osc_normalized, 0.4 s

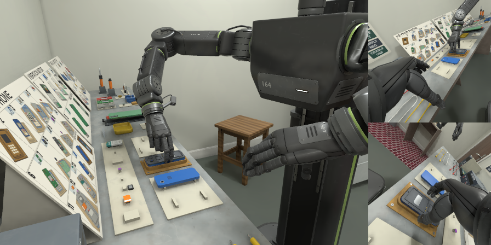R 435 -148 31, 0 2 -100, 17 99 2, 55, tips 12 5 105, 20 73 106, 6 73 105, -9 34 54, -18 33 48. L 389 200 136, -9 -41 -91, -76 62 -21, 81, tips 13 10 103, 18 -89 104, 3 -90 105, -11 -90 102, -24 -88 86. Base. Camera 704 434 353, -47 -81 -34, -86 51 -3

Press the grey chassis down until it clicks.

[-0.001, -0.001, 0.063, 0.000, 0.000, 0.000, -0.37, 0.000, 0.000, 0.000, 0.000, 0.000, 0.000, 0.000, 0.000, 0.000, 0.000, -0.001, 0.007, 0.004, 0.000, 0.007, 0.000, 0.000, 0.000, 0.000, 0.000, 0.000, -1.00, 0.000, 0.000, 0.000, 0.000, 0.000, 0.000, 0.000, 0.000, 0.000, 0.000, 0.000, 0.000, 0.000, 0.000, 0.000, 0.000, 0.000, 0.000]
